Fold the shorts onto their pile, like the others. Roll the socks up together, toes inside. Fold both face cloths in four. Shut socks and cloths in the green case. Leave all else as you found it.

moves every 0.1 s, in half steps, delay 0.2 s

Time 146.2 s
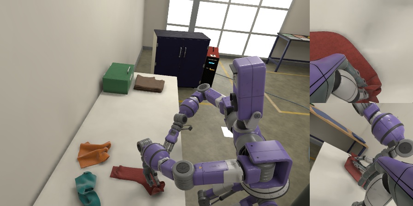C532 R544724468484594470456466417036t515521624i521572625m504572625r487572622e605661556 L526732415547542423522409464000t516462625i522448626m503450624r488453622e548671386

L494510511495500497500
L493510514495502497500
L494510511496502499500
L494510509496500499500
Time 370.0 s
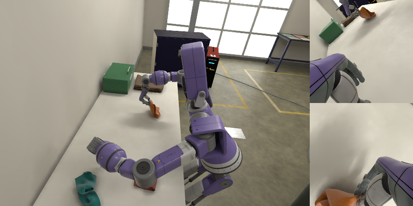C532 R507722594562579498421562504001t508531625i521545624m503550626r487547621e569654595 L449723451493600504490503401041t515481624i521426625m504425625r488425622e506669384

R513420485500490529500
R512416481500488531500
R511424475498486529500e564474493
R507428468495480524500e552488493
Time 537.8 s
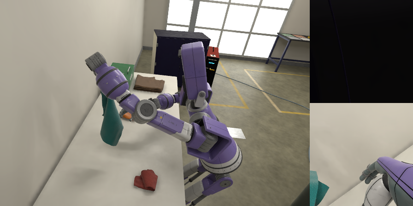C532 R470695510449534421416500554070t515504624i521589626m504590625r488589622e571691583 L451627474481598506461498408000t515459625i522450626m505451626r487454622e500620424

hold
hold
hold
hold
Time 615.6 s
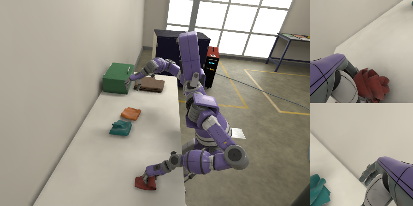C532 R475674570483598496404482479060t515510624i521584625m504584625r488585622e544651640 L515738427486599500599514504019t514476625i522443627m504442626r487443622e608658404

Lm500508499r500506499
Lt501493499i500503499m500506498
Lt501487498i500506498m500503498
Lt501481496i500509497m500504497
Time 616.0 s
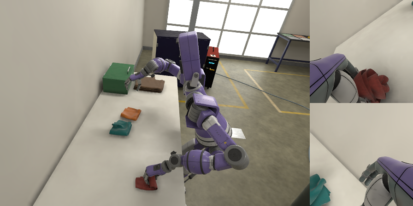C532 R475674570483598496404482479060t515510624i521584625m504584625r488585622e544651640 L515738427486599500599514504019t515479625i521443626m504447627r487450622e608658404

Lt501478495i500510497m501505497
hold
Lm501506497
Li499510496
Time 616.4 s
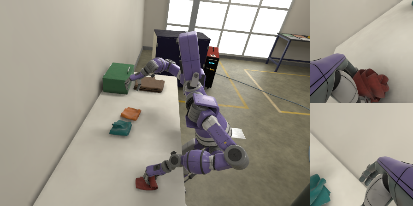C532 R475674570483598496404482479060t515510624i521584625m504584625r488585622e544651640 L516738427486599500599514504014t515475625i522444626m504447626r487451622e608658404

Lt501480495m500507497
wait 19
L498484498500500498500
L494468499499500496500
L490450500501500496500i499510496m500508496
L488438502501500496500e495462497
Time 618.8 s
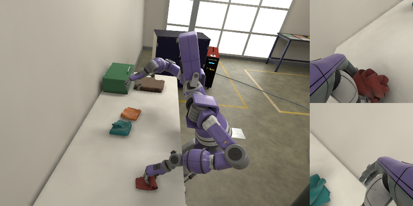C532 R476674570483598496404482479060t515510624i521584625m504584625r488585622e544651640 L515736427487599499599513504014t515474625i522445626m504447627r487451622e608657403

L485432505501500494500e491462496
L479432508498502492500e484468493
L474436512498502492500
L473438516501502494500
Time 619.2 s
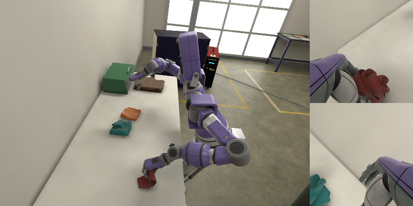C532 R476674570483598496404482479060t515510624i521584625m504584625r488585622e544651640 L513723428491600500599509504013t515474625i522445626m503447626r487451622e606649402

L470440521501502494500
L468442523501502494500
L467444527500504492500
L468446531500504492500
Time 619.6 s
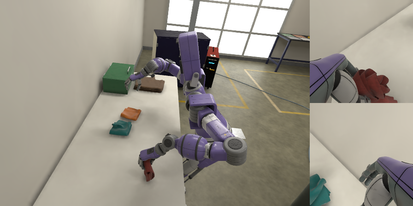C532 R476674570483598496404482479060t515510624i521584625m504584625r488585622e544651640 L507710431496600500600504502013t515474625i522445626m503447626r487451622e600645400

L467448536
L467452538
L468454544500502500500
L469456547
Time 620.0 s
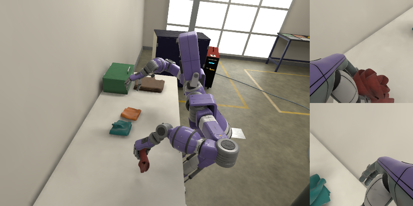C532 R475674570483598496404482479060t515510624i521584625m504584625r488585622e544651640 L500699438500600500600500500013t515474625i522445625m503447626r487451622e590646397

L470460549500502500500
L472464551500502500500
L473466555500502500500
L473468557500502500500
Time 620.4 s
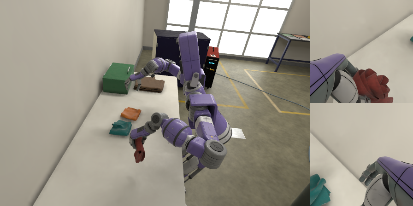C532 R475674570483598496404482479060t515510624i521584625m504584625r488585622e544651640 L494690448500600500600500499013t515474625i522445625m503447626r487451622e576647396

L472472559500504500500
L474476559e416496520
L474478563
L474480563500502502500
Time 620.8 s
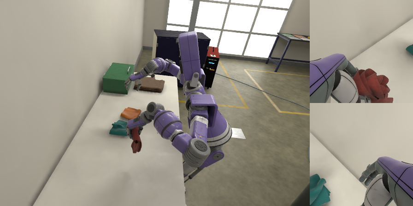C532 R475674570483598496404482479060t515510624i521584625m504584625r488585622e544651640 L488684460500600500600500497013t515474625i522445625m503447626r487451622e559649398

L478486558
L482488549
L488492537500502500500
L491494526
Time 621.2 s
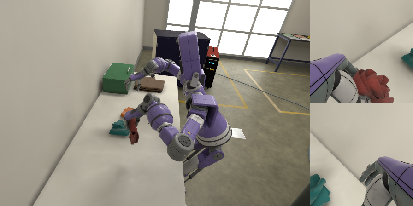C532 R475674570483598496404482479060t515510624i521584625m504584625r488585622e544651640 L483680472500600500600500496013t515474625i522445625m503447626r487451622e542648403

L495496513
hold
hold
hold
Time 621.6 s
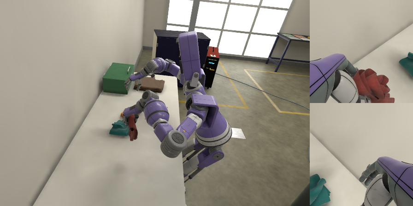C532 R475674570483598496404482479060t515510624i521584625m504584625r488585622e544651640 L481679477500600500600500495013t515474625i522445625m503447626r487451622e535647407

hold
hold
hold
hold
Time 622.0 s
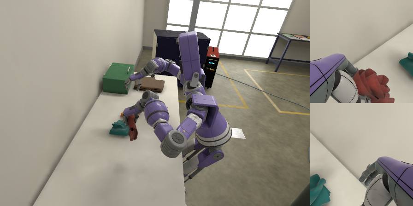C532 R475674570483598496404482479060t515510624i521584625m504584625r488585622e544651640 L481679477500600500600500495013t515474625i522445625m503447626r487451622e535647407

hold
hold
hold
hold
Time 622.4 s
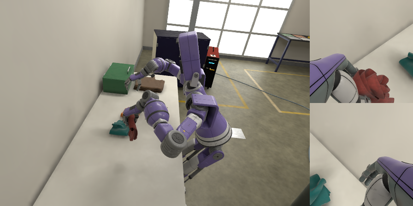C532 R475674570483598496404482479060t515510624i521584625m504584625r488585622e544651640 L481679477500600500600500495013t515474625i522445625m503447626r487451622e535647407

hold
B500499500
B500496500
L500500502 B500493500
B501491500
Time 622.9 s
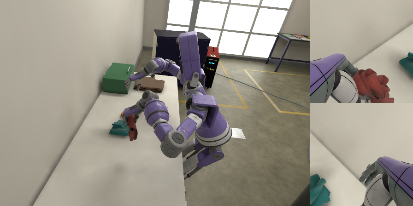C532 R475674570483598496404482479060t515510624i521584625m504584625r488585622e544651640 L481679477500600500600500495013t515474625i522445625m503447626r487451622e535647407

B501488500
B501486500
B501484500
B501482500
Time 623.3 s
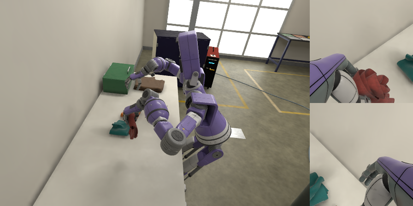C532 R475674575483598496404482479060t515510624i521584625m504584625r488585622e544651646 L481679482500600500600500495013t515474625i522445625m503447626r487451622e535647412

B501479500
B501477500
B501475500
B501474500
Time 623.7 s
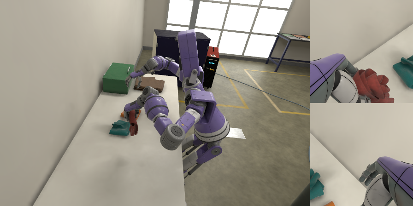C532 R475674582483598496404482479060t515510624i521584625m504584625r488585622e544651651 L481679489500600500600500495013t515474625i522445625m503447626r487451622e535647418

B502471500
B502469500
B502468500
B502466500
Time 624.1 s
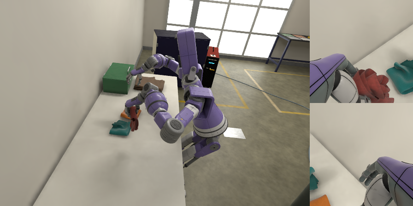C532 R475674593483598496404482479060t515510624i521584625m504584625r488585622e544651663 L481679500500600500600500495013t515474625i522445625m503447626r487451622e535647429

B502465500
B502464500
B502463500
B502462500
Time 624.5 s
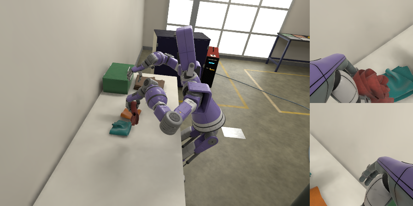C532 R475674608483598496404482479060t515510624i521584625m504584625r488585622e543651677 L481679515500600500600500495013t515474625i522445625m503447626r487451622e535647443

B502461500
B502460500
B502459500
B503458500
